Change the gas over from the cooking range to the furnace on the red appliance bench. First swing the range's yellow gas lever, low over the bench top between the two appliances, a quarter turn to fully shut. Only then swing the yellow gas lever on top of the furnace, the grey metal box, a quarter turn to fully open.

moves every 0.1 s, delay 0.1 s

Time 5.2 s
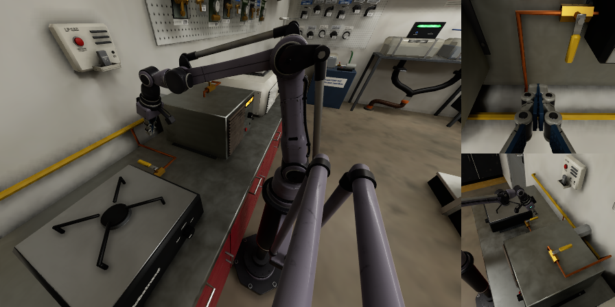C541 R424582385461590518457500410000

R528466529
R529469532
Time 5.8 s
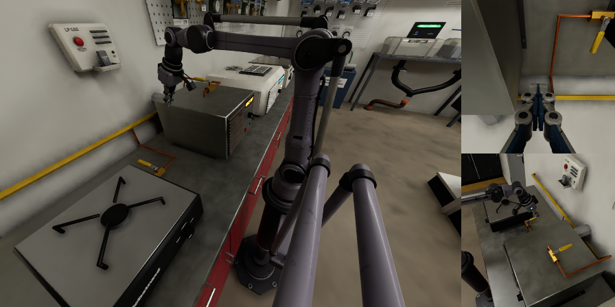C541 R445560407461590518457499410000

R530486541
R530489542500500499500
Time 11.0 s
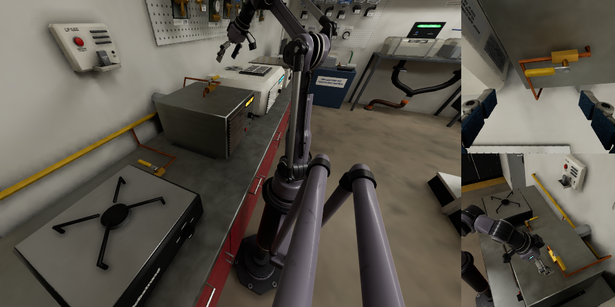C541 R500534464455584532442500418106

hold
hold
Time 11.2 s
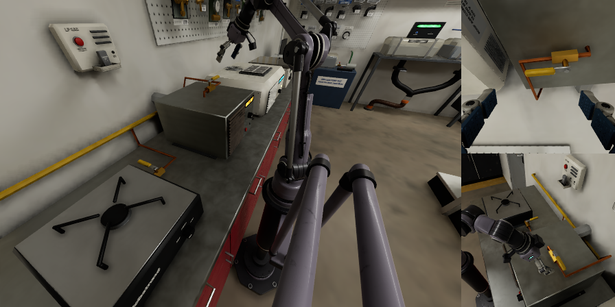C541 R500534464455584532442500418106

done
